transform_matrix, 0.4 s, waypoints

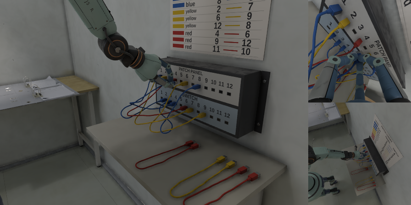R 631 69 217, 83 -2 -56, 24 -89 38, 5, tips 0 -13 145, 4 1 145, -13 8 145. Base. Camera 126 -531 414, 55 76 -34, 80 -59 -3
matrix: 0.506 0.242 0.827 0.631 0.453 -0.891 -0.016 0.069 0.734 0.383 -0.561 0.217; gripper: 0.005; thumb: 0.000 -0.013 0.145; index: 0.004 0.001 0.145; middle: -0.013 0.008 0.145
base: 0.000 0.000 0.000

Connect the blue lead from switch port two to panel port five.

matrix: 0.505 0.241 0.829 0.639 0.453 -0.891 -0.017 0.068 0.734 0.385 -0.559 0.216; gripper: 0.000; thumb: -0.001 -0.007 0.142; index: 0.003 0.000 0.144; middle: -0.007 0.000 0.141
